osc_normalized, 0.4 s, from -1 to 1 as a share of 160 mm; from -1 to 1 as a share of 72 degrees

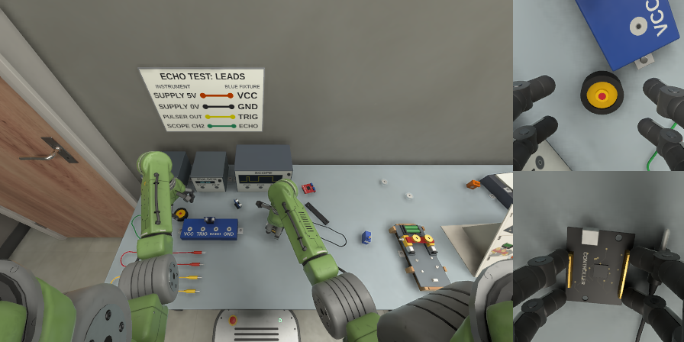R 439 -81 815, 0 1 -100, 92 -38 0, 45, tips 18 -29 148, 18 31 147, -18 26 146, -18 -36 147. L 483 297 898, 0 0 -100, -87 50 0, 67, tips 19 42 146, 18 -41 147, -18 -42 147, -18 42 147. Base. Head 0 52. Camera 108 0 1598, 62 0 -79, 0 -100 0

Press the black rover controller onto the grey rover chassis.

[0.022, -0.061, 0.212, -0.003, 0.002, 0.014, 0.34, 0.004, -0.024, -0.012, 0.000, 0.000, 0.000, 0.000, 0.021, 0.012, 0.000, 0.000, 0.000, 0.000, 0.000, 0.000, 0.000, 0.000, 0.000, -0.07, 0.000, 0.000, 0.000, 0.000, 0.000, 0.000, 0.000, 0.000, 0.000, 0.000, 0.000, 0.000, 0.000, 0.000, 0.000, 0.000, 0.000]
